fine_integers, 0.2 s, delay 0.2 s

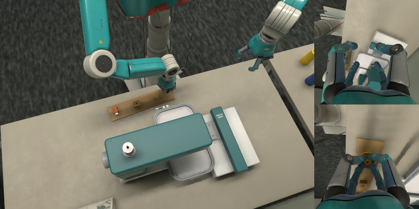R 334 -133 59, 1 -1 -100, 74 -67 1, 11, tips 0 -10 122, 13 0 122, 0 14 123, -12 0 122. L 495 115 368, -1 0 -100, 57 82 0, 57, tips 0 35 123, 35 0 123, 0 -35 123, -35 0 123. Base. Camera 740 -418 1066, -32 19 -93, 46 89 2
33435,-13294,5931,28645,12664,104,1081,0,-1045,12157,1293,0,12200,0,1376,12253,-1151,0,12221,49487,11547,36787,-9369,-29923,37,5677,0,3539,12313,3515,0,12346,0,-3478,12304,-3474,0,12300,0,0,0

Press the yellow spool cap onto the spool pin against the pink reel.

37625,-18405,13730,28641,12680,63,0,0,779,10930,-1519,0,10172,0,-1532,10179,1653,0,10172,49510,11525,36782,-9367,-29921,33,5710,0,3476,12313,3530,0,12279,0,-3488,12278,-3506,0,12306,2,-3,5
